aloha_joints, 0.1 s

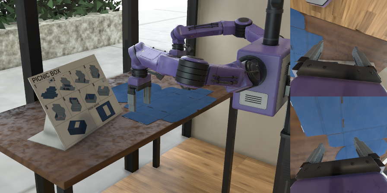R joints 107 38 69 80 -36 -93 65, 577 -182 103, -5 20 -98, 4 98 20, 94. L joints 150 74 33 114 -43 -104 65, 439 366 128, 0 0 -100, 0 100 0, 94. Torso joints 664. Base. Camera -337 1499 671, 52 -78 -35, -83 -55 0
[2.614, 1.284, 0.583, 1.986, -0.758, -1.820, 1.131, 1.00, 1.875, 0.670, 1.199, 1.390, -0.625, -1.624, 1.142, 1.00, 0.664, 0.000, 0.000, 0.000]

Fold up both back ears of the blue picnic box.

[2.615, 1.284, 0.584, 1.985, -0.757, -1.821, 1.131, 1.00, 1.893, 0.670, 1.185, 1.380, -0.734, -1.725, 1.261, 1.00, 0.664, 0.000, 0.000, 0.000]
